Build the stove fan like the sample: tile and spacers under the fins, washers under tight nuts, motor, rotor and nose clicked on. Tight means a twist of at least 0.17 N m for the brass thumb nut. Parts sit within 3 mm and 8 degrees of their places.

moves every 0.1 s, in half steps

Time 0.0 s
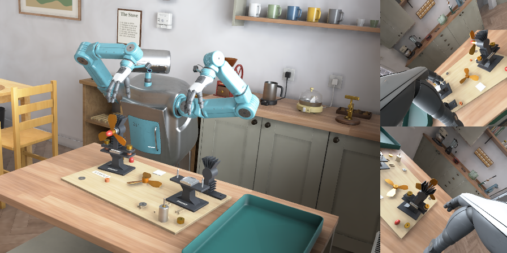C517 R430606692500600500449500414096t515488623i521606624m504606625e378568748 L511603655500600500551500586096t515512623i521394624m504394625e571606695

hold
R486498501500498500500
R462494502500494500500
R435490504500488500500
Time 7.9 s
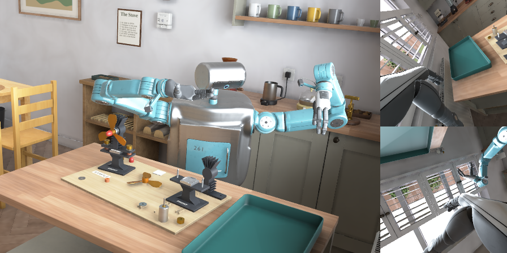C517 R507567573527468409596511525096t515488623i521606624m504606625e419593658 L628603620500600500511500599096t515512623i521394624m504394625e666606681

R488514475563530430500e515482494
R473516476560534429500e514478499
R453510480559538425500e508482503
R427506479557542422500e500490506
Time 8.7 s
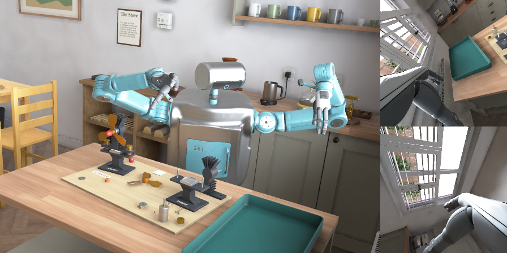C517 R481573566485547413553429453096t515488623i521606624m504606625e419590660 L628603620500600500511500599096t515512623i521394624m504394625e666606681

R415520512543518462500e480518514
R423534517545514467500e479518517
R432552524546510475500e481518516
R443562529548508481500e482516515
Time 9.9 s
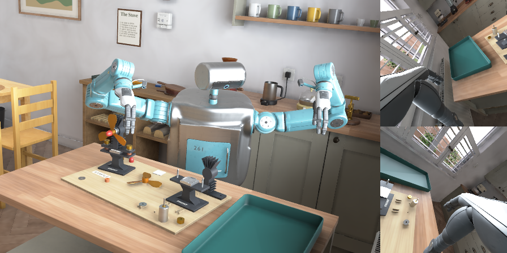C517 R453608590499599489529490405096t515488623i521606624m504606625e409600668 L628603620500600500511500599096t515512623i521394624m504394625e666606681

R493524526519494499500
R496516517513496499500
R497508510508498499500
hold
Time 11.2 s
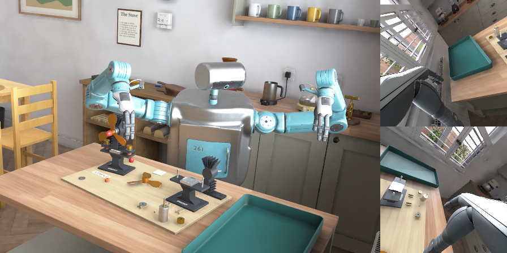C517 R452612594500600500532500405096t515488623i521606624m504606625e409601668 L628609617495600501509499600096t515512623i521394624m504394625e667611679

L486552469504500509500
L477556464504504509500
L466558462503506507500
L453558463501508508500e492554452
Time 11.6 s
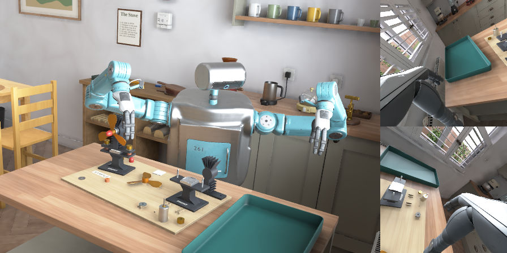C517 R452612594500600500532500405096t515488623i521606624m504606625e409601668 L623621610489599504511497599096t515512623i521394624m504394625e667618676

L440556463500512506500e485562435
L421556458500518504500e476552421
L413552463501518502500e476532434
L412544472498518501500e475522441
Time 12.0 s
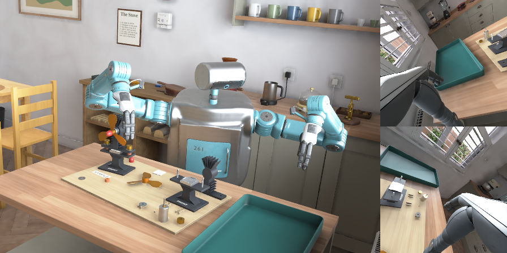C517 R452612594500600500532500405096t515488623i521606624m504606625e409601668 L609632602487599506521497598096t515512623i521394624m504394625e663628662

L410538478497522497500e473514442
L410534484496522495500e469502443
L411528492495522493500e471498447
L417526496493520492500e470494452
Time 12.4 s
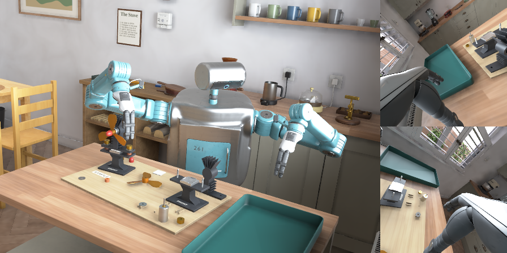C517 R452612594500600500532500405096t515488623i521606624m504606625e409601668 L590639599491599505536498593096t515512623i521394624m504394625e657630650

L426522499493520492500e473490459
L437518503495518493500e475488465
L448514505495514493500e478488470
L461512505495512493500e482488477
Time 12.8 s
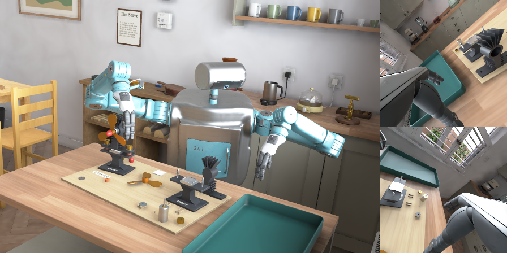C517 R452612594500600500532500405096t515488623i521606624m504606625e409601668 L577643599498600502548500588096t515512623i521394624m504394625e651627642

L472508505496508495500e487492484
L484506502499506498500e492496490
L492502501500502500500e497496497
hold
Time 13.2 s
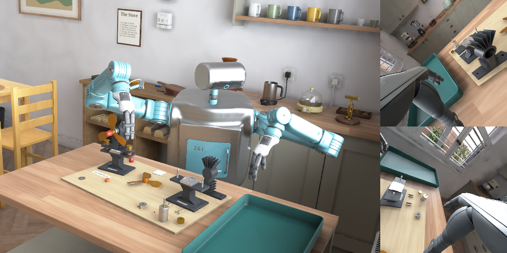C517 R452612594500600500532500405096t515488623i521606624m504606625e409601668 L573645599500600500552500586096t515512623i521394624m504394625e649626639

hold
hold
hold
R500502500 L502502499
hold
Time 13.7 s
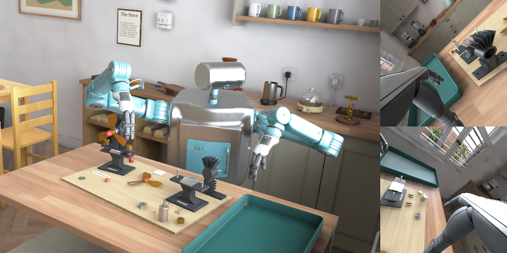C517 R452612594500600500532500405096t515488623i521606624m504606625e409601668 L573645599500600500551500586096t515512623i521394624m504394625e650626639

R500502500e500490506 L500502500e501492508
Re498482512 Le503484514
Re499478513 Le505480517
Re499478513 Le503480518
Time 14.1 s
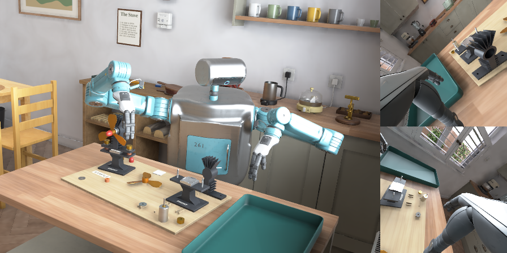C517 R452612595500600500532500405096t515488623i521606624m504606625e408598670 L573645599500600500551500586096t515512623i521394624m504394625e650623642

Re500474515 Le504476520
Re500472515 Le504474520
Re499474513 Le504474520
Re501474513 Le501476519
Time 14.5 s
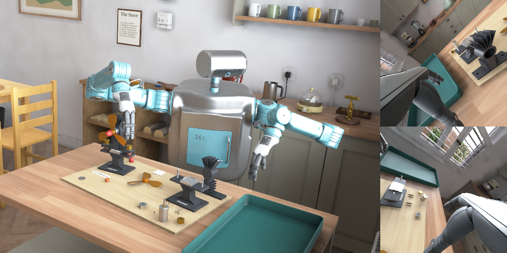C517 R452612595500600500532500405096t515488623i521606624m504606625e408593673 L573645599500600500551500586096t515512623i521394624m504394625e651618646

R500500500e500476511 L500500500e502478516
Re499480509 L500498500e501482513
Le501486508
R500498500 L500498500
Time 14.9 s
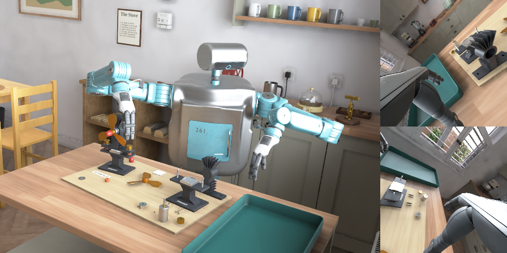C517 R452612595500600500532500405096t515488623i521606624m504606625e408589675 L573644599500600500551500586096t515512623i521394624m504394625e651614648

hold
L500498500
hold
R500498500
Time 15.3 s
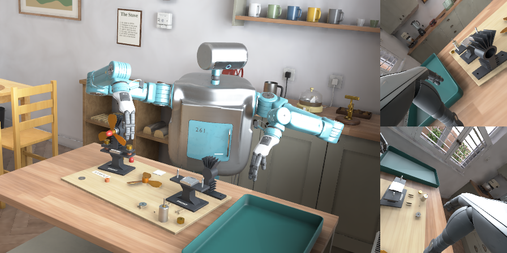C517 R452612595500600500532500405096t515488623i521606624m504606625e408589675 L573645599500600500551500586096t515512623i521394624m504394625e651614649

hold
R502500499t500502501i500498501m500498500
R514508499500506500500t500507501i500493501m500492500
R531516496500516500500t500511501i500489501m500488500
R551526493500524500500t500512500i500487500m500488500
